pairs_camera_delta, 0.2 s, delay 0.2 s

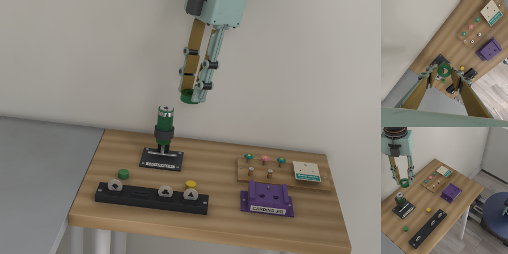R 7 -92 1399, -23 90 37, 51 43 -75, 47. Camera 734, 10 -89 -44

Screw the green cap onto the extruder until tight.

position x=-10 y=-11 z=-22 rotation rx=+2.8 ry=-29.6 rz=-14.9 grip=-8
